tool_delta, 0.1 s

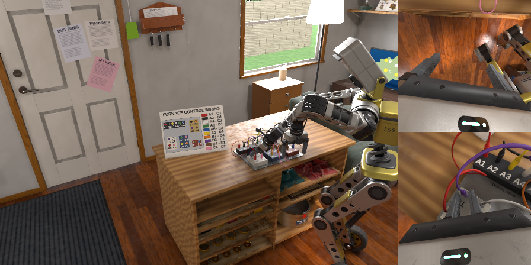R 279 932 1531, -61 76 24, 37 0 93, 20. L 459 820 1328, 0 100 0, 97 0 26, 110. Base. Camera 990, -2 45 89, 100 5 0

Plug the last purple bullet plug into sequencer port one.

R506500483500499500500 L500500500 B500500500
